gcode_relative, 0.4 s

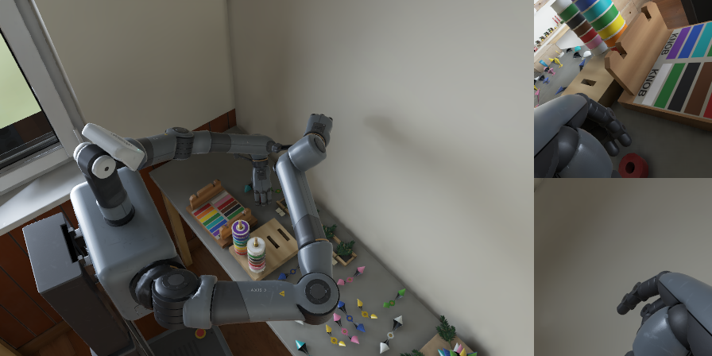R 630 78 517, 33 29 -90, 65 62 44, 48, tips 17 2 124, 27 90 125, 6 44 75, -13 40 66. L 541 286 29, 0 0 -100, 34 94 0, 40, tips 17 -18 123, 26 -75 125, 6 -74 125, -15 -75 121. Camera 68 -662 1479, 29 55 -78, 88 -48 -1

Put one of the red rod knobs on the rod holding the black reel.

T1 G91 G1 X0.0 Y0.0 Z0.0 A0.0 B0.0 C0.0 S47.9
T2 G91 G1 X0.4 Y0.3 Z-8.8 A0.0 B0.0 C0.0 S28.1
T2 M100 (thumb) 0.1 -3.8 0.0
T2 M100 (index) -0.7 7.0 0.0
T2 M100 (middle) 0.0 7.3 0.0
T2 M100 (ring) 1.7 8.3 0.0
